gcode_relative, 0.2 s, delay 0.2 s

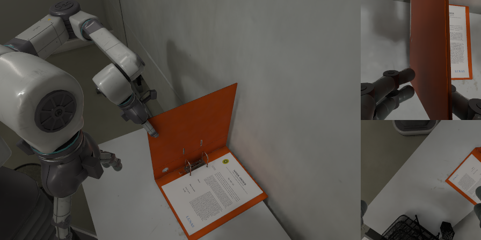R 489 39 1301, 0 0 -100, 0 100 0, 126, tips 0 -75 146, 12 74 147, -12 74 147. L 431 400 1038, 36 17 -92, 70 -70 15, 14, tips 0 16 145, 12 -15 147, -12 -15 147. Camera 701 -109 1736, -22 62 -75, 95 32 -1

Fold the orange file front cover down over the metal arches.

T2 G91 G1 X9.4 Y-8.1 Z-1.2 A2.6 B1.0 C-0.2 S0.0
T2 M100 (thumb) 0.0 -3.0 0.0
T2 M100 (index) 0.0 2.7 0.1
T2 M100 (middle) 0.0 2.8 0.1
